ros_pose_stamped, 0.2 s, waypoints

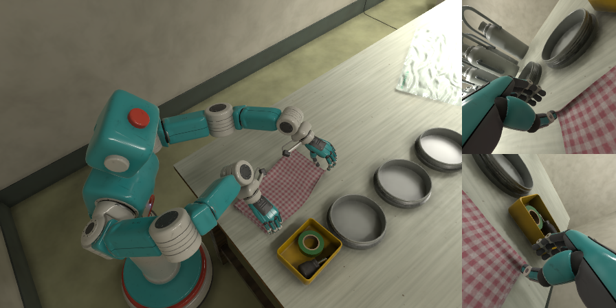R 459 -36 43, 11 -8 -99, 82 -56 13, 23, tips 10 15 82, 14 47 83, 3 47 83, -8 47 80, -18 48 72. L 587 150 45, 24 -10 -97, -89 37 -26, 22, tips 10 -15 82, 14 -47 83, 3 -47 82, -8 -47 80, -18 -49 72. Camera 482 -403 809, -16 59 -79, 98 16 -9
right_pose: {position: {x: 0.4593, y: -0.0357, z: 0.0430}, orientation: {x: 0.883, y: 0.465, z: 0.029, w: 0.061}}
right_gripper: {position: 0.0227}
right_thumb: {thumb_x: 0.0102, thumb_y: 0.0146, thumb_z: 0.0820}
right_index: {index_x: 0.0140, index_y: 0.0474, index_z: 0.0827}
right_middle: {middle_x: 0.0026, middle_y: 0.0470, middle_z: 0.0827}
right_ring: {ring_x: -0.0083, ring_y: 0.0474, ring_z: 0.0804}
right_little: {little_x: -0.0183, little_y: 0.0484, little_z: 0.0721}
left_pose: {position: {x: 0.5873, y: 0.1497, z: 0.0454}, orientation: {x: -0.549, y: 0.826, z: -0.108, w: 0.072}}
left_gripper: {position: 0.0225}
left_thumb: {thumb_x: 0.0098, thumb_y: -0.0146, thumb_z: 0.0822}
left_index: {index_x: 0.0139, index_y: -0.0472, index_z: 0.0826}
left_middle: {middle_x: 0.0028, middle_y: -0.0469, middle_z: 0.0824}
left_ring: {ring_x: -0.0084, ring_y: -0.0473, ring_z: 0.0801}
left_little: {little_x: -0.0183, little_y: -0.0487, little_z: 0.0719}

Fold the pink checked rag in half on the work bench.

right_pose: {position: {x: 0.4528, y: -0.0431, z: 0.0633}, orientation: {x: 0.883, y: 0.465, z: 0.029, w: 0.061}}
right_gripper: {position: 0.0226}
right_thumb: {thumb_x: 0.0102, thumb_y: 0.0145, thumb_z: 0.0822}
right_index: {index_x: 0.0139, index_y: 0.0474, index_z: 0.0827}
right_middle: {middle_x: 0.0026, middle_y: 0.0472, middle_z: 0.0828}
right_ring: {ring_x: -0.0082, ring_y: 0.0467, ring_z: 0.0804}
right_little: {little_x: -0.0178, little_y: 0.0488, little_z: 0.0717}
left_pose: {position: {x: 0.5793, y: 0.1560, z: 0.0649}, orientation: {x: -0.549, y: 0.826, z: -0.108, w: 0.072}}
left_gripper: {position: 0.0223}
left_thumb: {thumb_x: 0.0093, thumb_y: -0.0143, thumb_z: 0.0817}
left_index: {index_x: 0.0138, index_y: -0.0475, index_z: 0.0822}
left_middle: {middle_x: 0.0028, middle_y: -0.0473, middle_z: 0.0826}
left_little: {little_x: -0.0183, little_y: -0.0488, little_z: 0.0719}
